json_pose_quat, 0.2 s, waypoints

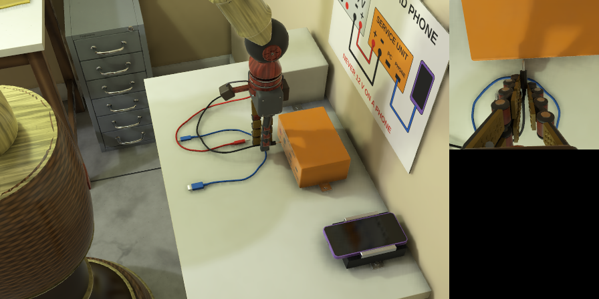R 597 -77 47, 0 1 -100, -13 -99 -1, 8. Camera 263 -816 921, 21 64 -74, 94 -35 -3
{"arm": {"position": [0.597, -0.077, 0.047], "rotation": [0.003, -0.998, 0.066, -0.001], "gripper": 0.008}}

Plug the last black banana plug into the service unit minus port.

{"arm": {"position": [0.601, -0.078, 0.048], "rotation": [0.003, -0.998, 0.057, 0.000], "gripper": 0.000}}
